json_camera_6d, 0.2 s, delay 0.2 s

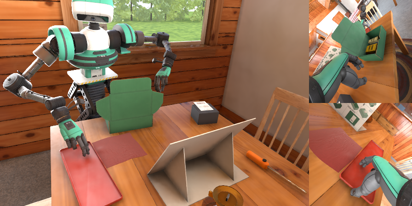R -328 198 916, 6 89 45, 70 28 -65, 84, tips 15 -3 124, 24 96 125, 7 96 125, -10 40 66, -21 39 60. L 36 -80 1233, 2 98 21, 49 -19 85, 31, tips 15 -24 125, 23 -70 125, 7 -70 125, -10 -40 66, -21 -39 60. Base. Camera 607, 4 -90 -44
{"right": {"position": [-0.328, 0.198, 0.916], "rotation": [0.709, -0.356, 0.609, 0.703, 0.280, -0.654], "gripper": 0.084, "thumb": [0.015, -0.003, 0.124], "index": [0.024, 0.096, 0.125], "middle": [0.007, 0.096, 0.125], "ring": [-0.010, 0.040, 0.066], "little": [-0.021, 0.039, 0.060]}, "left": {"position": [0.036, -0.080, 1.233], "rotation": [-0.871, -0.082, 0.484, 0.491, -0.193, 0.850], "gripper": 0.031, "thumb": [0.015, -0.024, 0.125], "index": [0.023, -0.070, 0.125], "middle": [0.007, -0.070, 0.125], "ring": [-0.010, -0.040, 0.066], "little": [-0.021, -0.039, 0.060]}, "base": [0.000, 0.000, 0.000]}

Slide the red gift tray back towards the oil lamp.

{"right": {"position": [-0.284, 0.228, 0.849], "rotation": [0.729, -0.314, 0.609, 0.680, 0.228, -0.697], "gripper": 0.082, "thumb": [0.015, -0.002, 0.125], "index": [0.024, 0.096, 0.125], "middle": [0.006, 0.096, 0.125], "ring": [-0.010, 0.040, 0.066], "little": [-0.021, 0.039, 0.060]}, "left": {"position": [0.036, -0.080, 1.233], "rotation": [-0.871, -0.083, 0.484, 0.491, -0.192, 0.850], "gripper": 0.031, "thumb": [0.015, -0.024, 0.125], "index": [0.023, -0.070, 0.125], "middle": [0.006, -0.070, 0.125], "ring": [-0.010, -0.040, 0.066], "little": [-0.021, -0.039, 0.060]}, "base": [0.000, 0.000, 0.000]}
